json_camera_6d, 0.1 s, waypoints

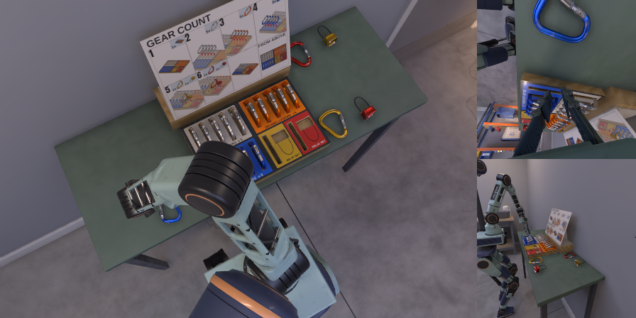R -126 54 1098, 37 -14 92, -85 -44 28, 24. Base. Camera 1143, 0 -32 -95
{"arm": {"position": [-0.126, 0.054, 1.098], "rotation": [-0.362, 0.889, 0.281, -0.855, -0.437, 0.281], "gripper": 0.024}, "base": [0.000, 0.000, 0.000]}

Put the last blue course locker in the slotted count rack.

{"arm": {"position": [-0.149, 0.080, 1.094], "rotation": [0.043, 0.999, -0.028, -0.926, 0.051, 0.375], "gripper": 0.024}, "base": [0.000, 0.000, 0.000]}
